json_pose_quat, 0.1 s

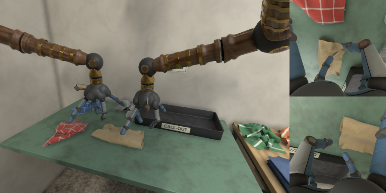R 574 -58 97, 5 -1 -100, 49 87 1, 50, tips 0 -35 179, 145 0 159, 0 35 179, -146 0 157. L 570 200 96, 6 -1 -100, 59 80 3, 49, tips 0 35 179, 146 0 157, 0 -35 179, -146 0 157. Base. Camera -42 -196 485, 90 22 -36, 26 -96 6
{"right": {"position": [0.574, -0.058, 0.097], "rotation": [0.024, 0.256, 0.966, -0.001], "gripper": 0.050, "thumb": [0.000, -0.035, 0.179], "index": [0.145, 0.000, 0.159], "middle": [0.000, 0.035, 0.179], "ring": [-0.146, 0.000, 0.157]}, "left": {"position": [0.570, 0.200, 0.096], "rotation": [0.027, 0.313, 0.949, 0.005], "gripper": 0.049, "thumb": [0.000, 0.035, 0.179], "index": [0.146, 0.000, 0.157], "middle": [0.000, -0.035, 0.179], "ring": [-0.146, 0.000, 0.157]}, "base": [0.000, 0.000, 0.000]}

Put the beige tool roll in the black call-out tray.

{"right": {"position": [0.563, -0.061, 0.098], "rotation": [0.007, 0.317, 0.948, -0.001], "gripper": 0.051, "thumb": [0.000, -0.036, 0.179], "index": [0.146, 0.000, 0.158], "middle": [0.000, 0.036, 0.179], "ring": [-0.145, 0.000, 0.158]}, "left": {"position": [0.561, 0.202, 0.098], "rotation": [0.008, 0.364, 0.931, 0.003], "gripper": 0.050, "thumb": [0.000, 0.036, 0.179], "index": [0.146, 0.000, 0.158], "middle": [0.000, -0.036, 0.179]}}
